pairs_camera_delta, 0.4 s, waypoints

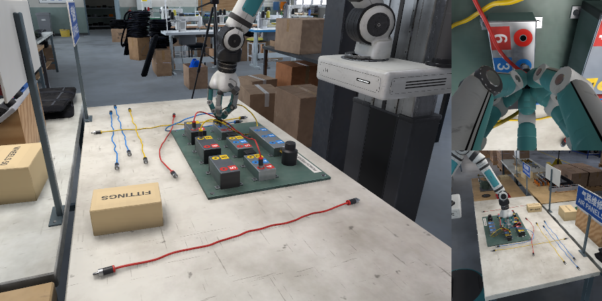R -16 -125 1202, -13 88 46, -81 -36 47, 6, tips 0 -12 147, 11 -4 147, 7 8 146, -6 8 146, -12 -4 147. Base. Camera 437, 0 -92 -39

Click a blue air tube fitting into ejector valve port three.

position x=+4 y=+14 z=+6 rotation rx=-0.3 ry=+0.3 rz=-0.6 grip=-6 thumb thumb_x=+0 thumb_y=+1 thumb_z=+0 index index_x=-1 index_y=+1 index_z=-1 middle middle_x=-11 middle_y=-6 middle_z=-6 ring ring_x=+9 ring_y=-3 ring_z=-4 little little_x=+1 little_y=+1 little_z=-1 | base forward=+0 left=+0 turn_left=+0.0
